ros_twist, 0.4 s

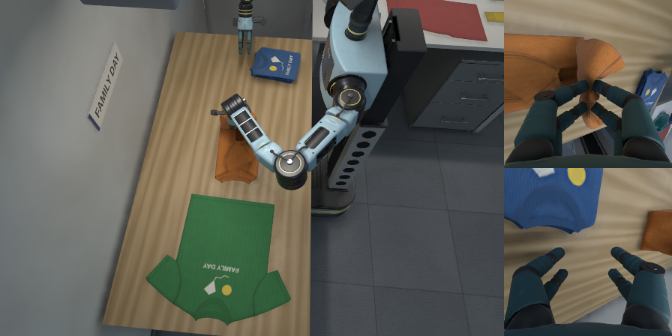R 432 -274 910, -1 47 -88, -2 88 47, 64, tips 18 -40 131, 19 40 131, -19 40 131, -19 -40 131. L 432 121 927, 1 -41 -91, 1 -91 41, 2, tips 19 12 129, 19 -6 127, -19 -7 128, -19 10 129. Base. Camera 327 878 2039, 3 -44 -90, -100 -6 0

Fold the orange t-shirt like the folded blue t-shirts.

right_twist: {linear: {x: 0.000, y: 0.001, z: 0.000}, angular: {x: 0.00, y: 0.00, z: 0.00}}
right_gripper: {position: 0.064}
right_thumb: {thumb_x: 0.000, thumb_y: 0.000, thumb_z: 0.000}
right_index: {index_x: 0.000, index_y: 0.000, index_z: 0.000}
right_middle: {middle_x: 0.000, middle_y: 0.000, middle_z: 0.000}
right_ring: {ring_x: 0.000, ring_y: 0.000, ring_z: 0.000}
left_twist: {linear: {x: -0.003, y: 0.086, z: -0.020}, angular: {x: -0.22, y: 0.00, z: 0.00}}
left_gripper: {position: 0.000}
left_thumb: {thumb_x: 0.000, thumb_y: 0.000, thumb_z: 0.000}
left_index: {index_x: 0.000, index_y: 0.000, index_z: 0.000}
left_middle: {middle_x: 0.000, middle_y: 0.000, middle_z: 0.000}
left_ring: {ring_x: 0.000, ring_y: 0.000, ring_z: 0.000}
cmd_vel: {linear: {x: 0.000, y: 0.000}, angular: {z: 0.000}}
